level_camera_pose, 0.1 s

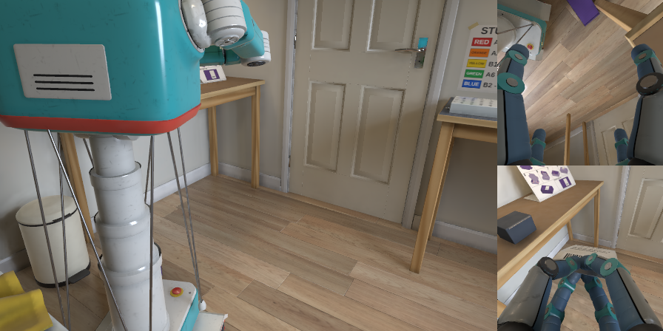R -245 146 1261, 11 28 95, 61 74 -28, 0, tips 0 -7 123, 7 0 123, 0 6 124, -5 0 122. L -539 177 1238, 19 98 8, -82 11 57, 126, tips 0 73 123, 73 0 123, 0 -73 123, -72 0 123. Base. Camera 1133, 0 38 92, 100 0 0
R439537565511528595561574472000t500500500i500500500m500500500r500500500 L365544560519598508418511557126t500500500i500500500m500500500r500500500 B500500500

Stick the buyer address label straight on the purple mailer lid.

R439536565511527596561574472000t499512492i482501488m500479485r521501485 L365544559519598508418511557126r500500501 B510498535
